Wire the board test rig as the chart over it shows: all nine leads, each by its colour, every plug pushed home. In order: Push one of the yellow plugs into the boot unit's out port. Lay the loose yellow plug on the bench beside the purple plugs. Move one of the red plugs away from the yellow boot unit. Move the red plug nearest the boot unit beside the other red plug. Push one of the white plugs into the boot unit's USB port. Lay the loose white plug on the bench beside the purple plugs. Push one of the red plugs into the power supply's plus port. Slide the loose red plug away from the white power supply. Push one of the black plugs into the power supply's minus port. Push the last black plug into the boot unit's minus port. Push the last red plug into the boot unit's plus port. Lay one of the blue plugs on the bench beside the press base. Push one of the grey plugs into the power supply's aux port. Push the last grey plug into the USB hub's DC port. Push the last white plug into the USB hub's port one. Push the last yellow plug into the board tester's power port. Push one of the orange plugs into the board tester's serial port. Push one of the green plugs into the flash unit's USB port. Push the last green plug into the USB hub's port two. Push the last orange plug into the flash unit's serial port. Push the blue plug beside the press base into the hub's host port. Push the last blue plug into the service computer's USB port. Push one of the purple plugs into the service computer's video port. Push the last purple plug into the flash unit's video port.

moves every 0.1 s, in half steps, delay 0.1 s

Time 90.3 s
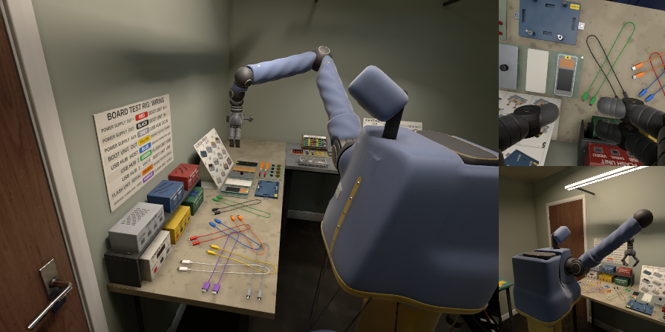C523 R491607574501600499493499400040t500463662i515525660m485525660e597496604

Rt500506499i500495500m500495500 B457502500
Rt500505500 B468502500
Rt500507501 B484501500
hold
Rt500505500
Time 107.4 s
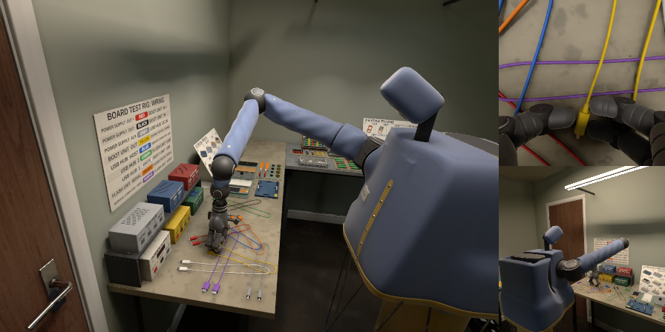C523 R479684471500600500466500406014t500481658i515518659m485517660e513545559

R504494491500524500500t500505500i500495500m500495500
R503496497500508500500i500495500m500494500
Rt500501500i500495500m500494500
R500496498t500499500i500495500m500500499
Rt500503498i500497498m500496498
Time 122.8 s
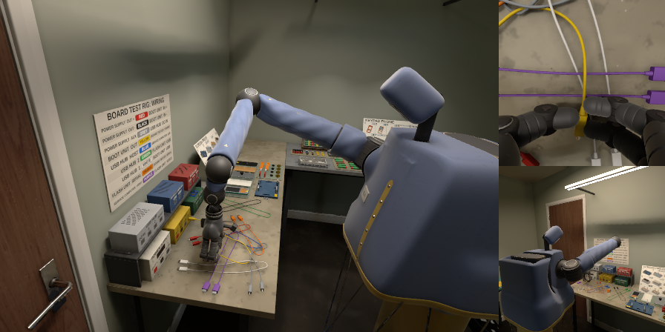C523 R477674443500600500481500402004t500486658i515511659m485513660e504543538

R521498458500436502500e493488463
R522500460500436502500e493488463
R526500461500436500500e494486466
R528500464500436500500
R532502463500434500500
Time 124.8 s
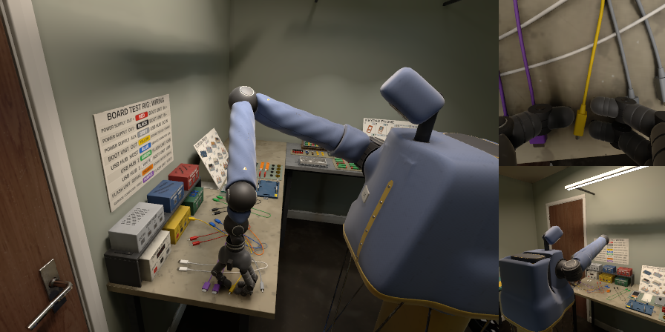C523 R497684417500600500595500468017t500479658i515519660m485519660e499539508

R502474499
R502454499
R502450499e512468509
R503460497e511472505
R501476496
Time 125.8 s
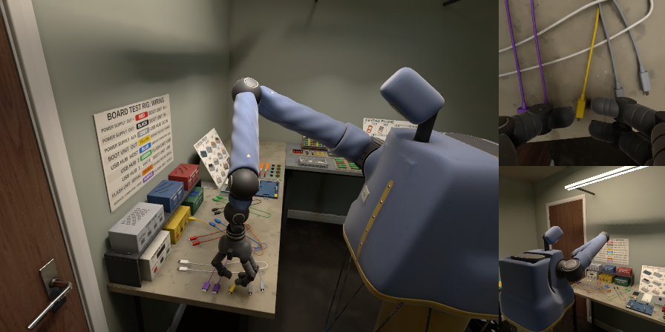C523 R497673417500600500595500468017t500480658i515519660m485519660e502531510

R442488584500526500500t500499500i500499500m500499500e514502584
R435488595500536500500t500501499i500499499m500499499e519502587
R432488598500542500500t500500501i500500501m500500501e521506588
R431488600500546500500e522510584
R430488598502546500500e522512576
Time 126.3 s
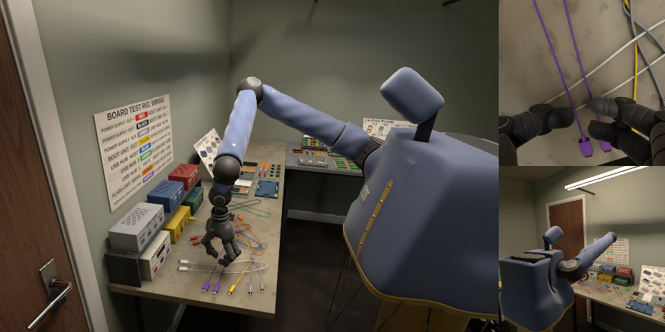C523 R482671437500600499584499446015t500481658i515518660m485518660e506532532

R430490598502544500500e522514567
R436498591502540500500e518516558
R444506583501532502500e513520547
R455516565501522502500e506522533
R468520546502514500500
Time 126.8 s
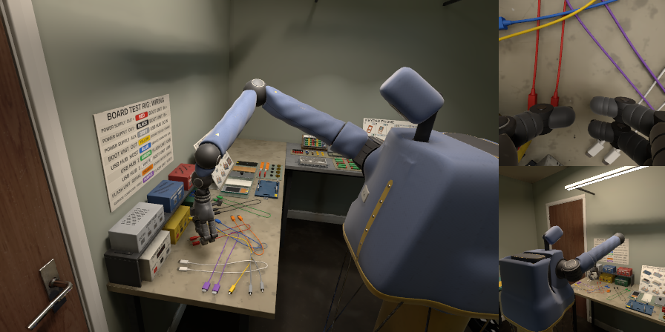C523 R463670464501600499555499417015t500481659i515518661m485518661e512535551

R484512523
hold
hold
hold
R501512496500504502500
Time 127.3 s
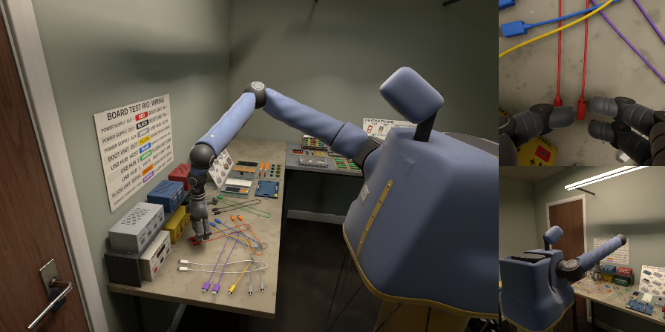C523 R457674473500600500548500412015t500481659i515518661m485518661e513538553

R499526496500506502500
R499530496
R501526496
R503518497
R503512495
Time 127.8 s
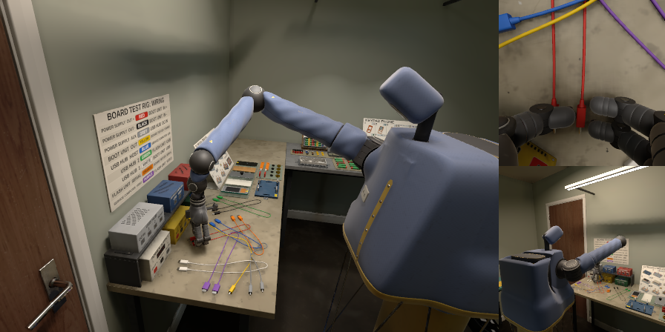C523 R457680473500600500546500411015t500481659i515518661m485518661e511542553

R507506489
R511500482
R512498478
R512498478
R507502487e493502486
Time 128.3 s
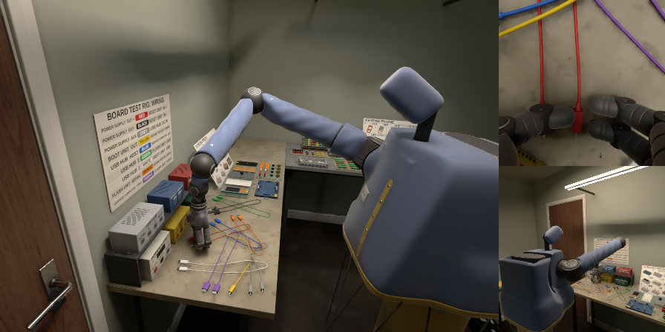C523 R458682469500600500546500411015t500481659i515518661m485518661e509544551

R503508497
R500506500
hold
hold
hold
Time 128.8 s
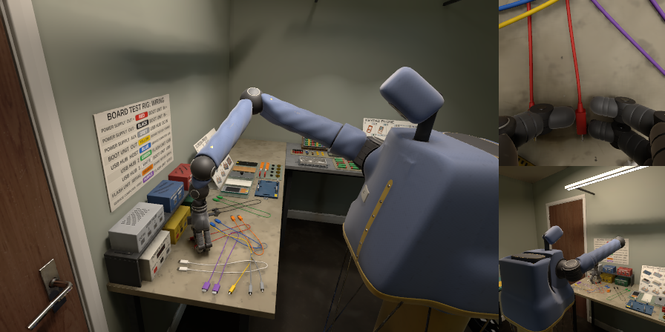C523 R459684468500600500546500411015t500481659i515518661m485518661e509544550

R504496499500490500500
R504496501500482500500t500504500i500495500m500495500
R504498501500486500500t500505500i500494500m500494500
hold
Rt500499499i500494499m500499499
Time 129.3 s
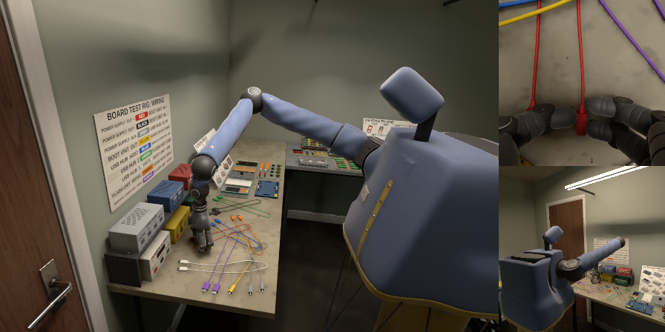C523 R459684469500600499554500416009t500484659i515515661m485515661e509543550

Ri500494499
hold
Rt500503499i500498499m500497499
Rt500510495i500494496m500492496
Rt500516491i500490493m500487493
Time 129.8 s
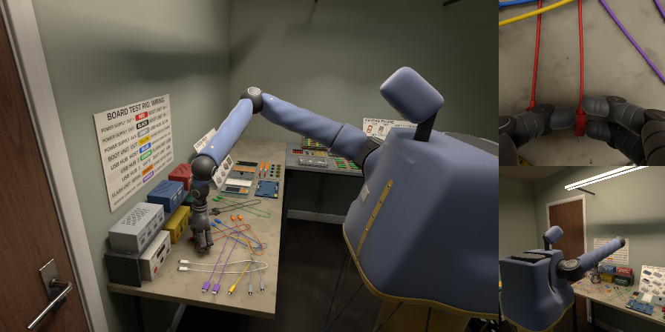C523 R459684469500600499554500416007t500482658i515509660m485514660e509543550

Rt500517490i500487492m500486492
Rm500486493
hold
R500496498t500516490
R500488498i500487493
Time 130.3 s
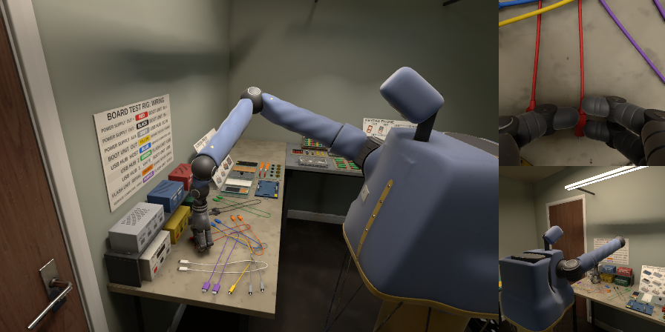C523 R459684469500600499554500416003t500485658i515509659m485513660e509543550

R502480499
R502474499
R502468499
R502466499t500517489i500486492m500485492
R501468496
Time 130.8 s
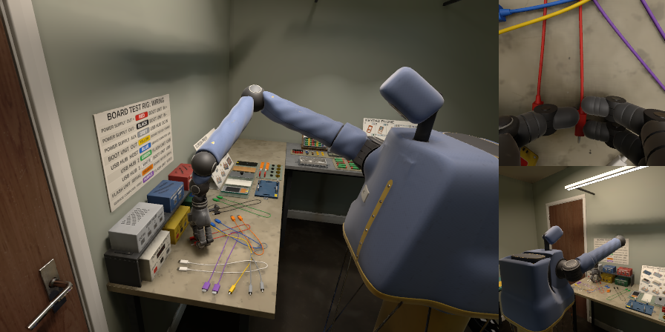C523 R459679469500600499554500416003t500485658i515508660m485512660e510541551

R501480496
hold
hold
R524502485502482500500e497494487
R546510472502464500500e494492482
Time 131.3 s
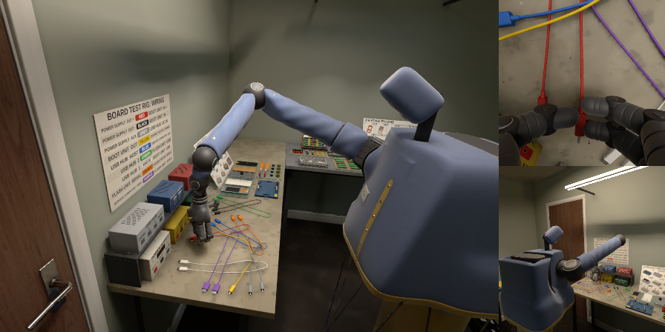C523 R459675468500600499554500416003t500485659i515508660m485512660e511538552

R549520469500468500500e491504485
R539532477500478500500
R522534487
R507526496
R502514499t500512492i500492494m500490494
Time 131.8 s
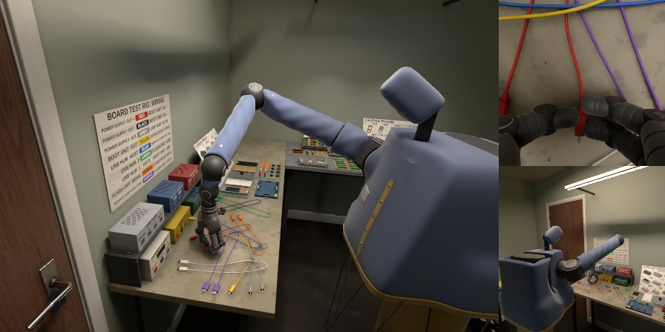C523 R469682463499600500572500431003t500485659i515508660m485512660e509539547

R502502499500500500500t500502497i500502498m500499498
Rt500495500i500509500m500505500
Rt500494501i500510501m500506501
R500498498t500494501i500509501m500506500
Rt500498500i500504500m500503500
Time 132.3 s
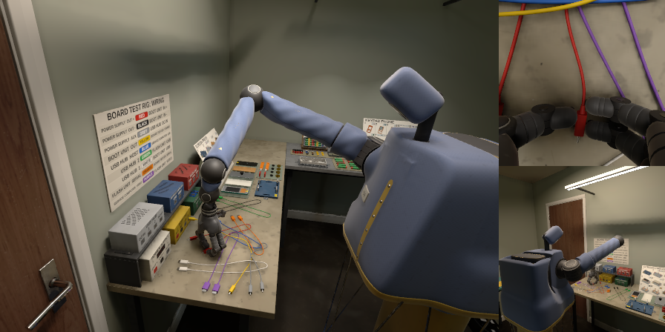C523 R469684463500600500572500431009t500483658i515513659m485515660e509541547

Ri500501500
R502494499
R502474499
R502454499
R503450497
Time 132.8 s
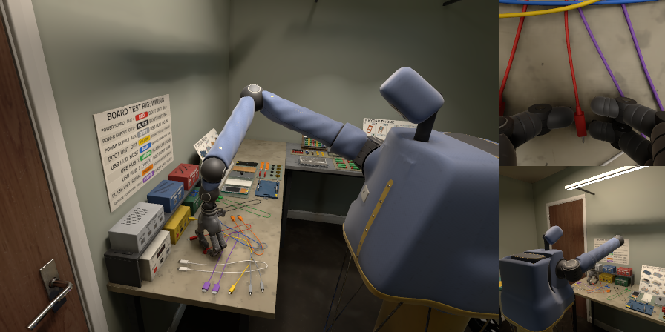C523 R469682463500600500572500431017t500480658i515519660m485519660e509540548

R503458497e510476500
R500474498
hold
hold
hold
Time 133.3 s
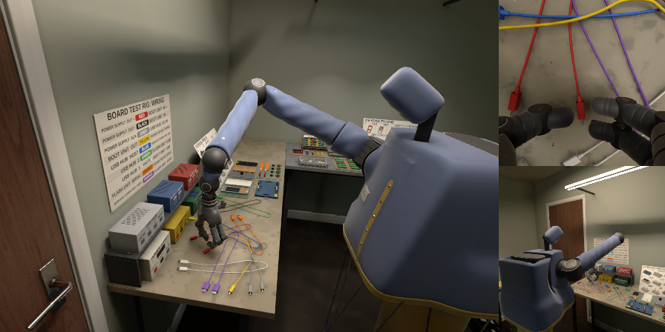C523 R469673463500600500572500431017t500480658i515519660m485519660e512534549

R480486522500510500500
R458478545500520500500t500502499i500499499m500499499
R446484561500530500500t500501500i500500501m500500501
R441496563500536500500t500502500i500499500m500499500e506514524
R449510553500528500500t500503499i500497499m500498499
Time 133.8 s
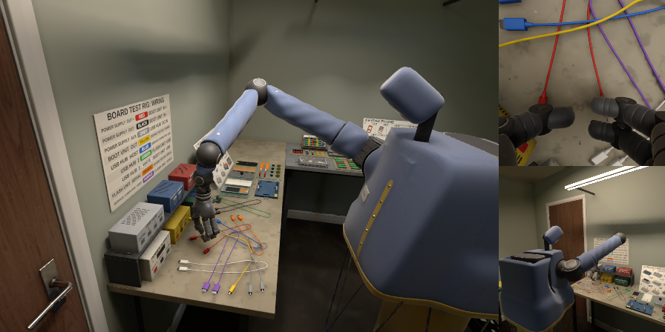C523 R463671470500600500564500423016t500481658i515519660m485519659e514535554

R464516538502518500500t500500501i500499500m500499500
R483512518502510500500t500499501
hold
R502496499
hold
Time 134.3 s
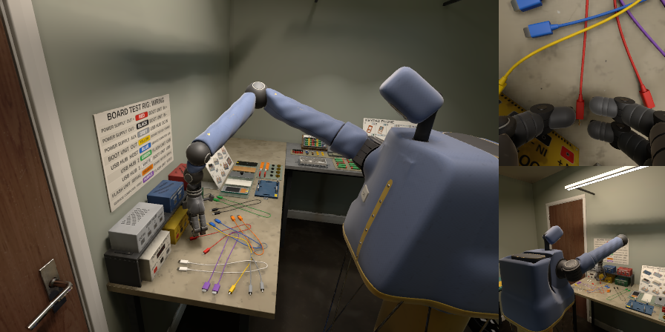C523 R452674481501600500548500412014t500481659i515517660m485518660e514538557

hold
hold
R500512498500498500500
R498526500500496500500
R498530500
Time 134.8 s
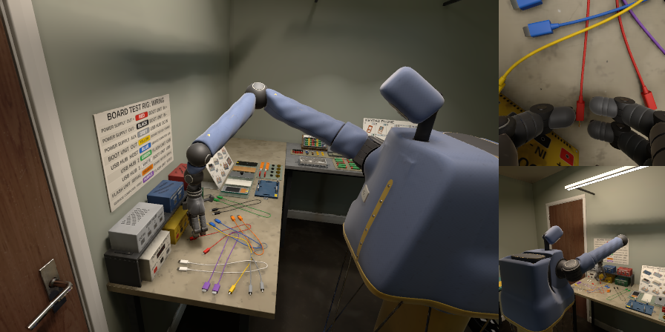C523 R452676481501600500549500413014t500481659i515518660m485518660e514539557

R500526498
R505522497
R503516497
R502510499
R502508499
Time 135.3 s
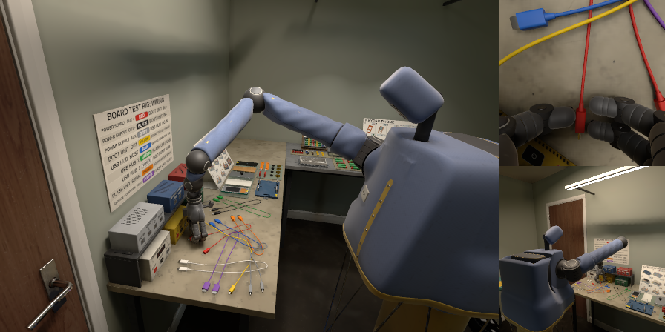C523 R452682481501600500550500413014t500481659i515518660m485518660e512544556

hold
hold
hold
Rt500505500i500495500m500495500
hold
Ri500495500m500495500
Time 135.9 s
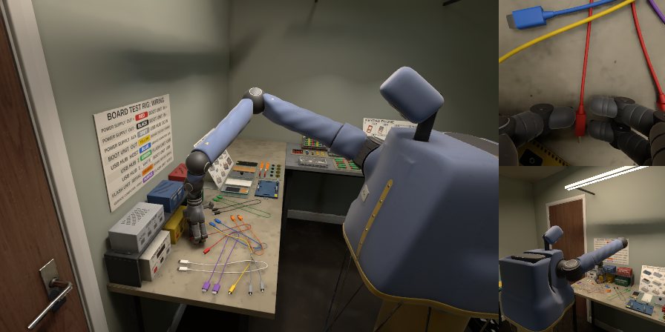C523 R452684481500600500550500413014t500481659i515517660m485518660e511544556

Rt500499500i500495500m500499500
Ri500495500
Rt500503498i500497498m500496498
Rt500511494i500493495m500491495
Rt500517490i500489492m500486492
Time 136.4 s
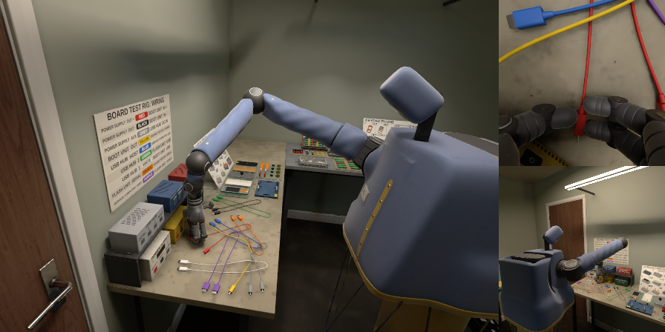C523 R452684481500600500550500413006t500484659i515511660m485514660e511544556

Rt500517490i500488493m500486493
hold
R500492498i500488493m500485492
R500484498t500517489i500487493e502492499
R502476499e504486499
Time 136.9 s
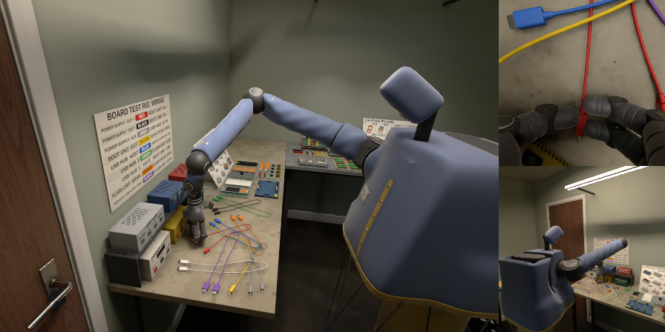C523 R452683481501600500550500413003t500486659i515510659m485513660e512544556

R502470499
R502468499
R502468499
R500474498
R501486496
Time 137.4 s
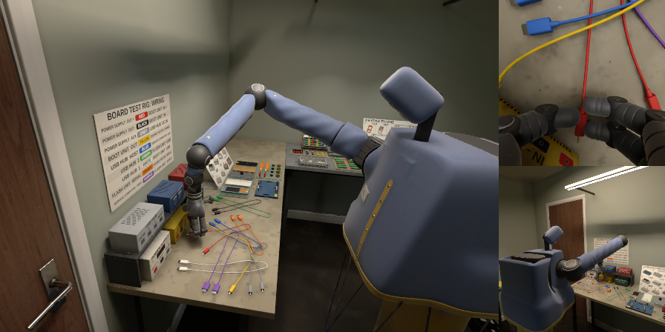C523 R452676481500600500549500413003t500486659i515510660m485513660e514539557

R501494496
hold
hold
hold
R502500466500514502500
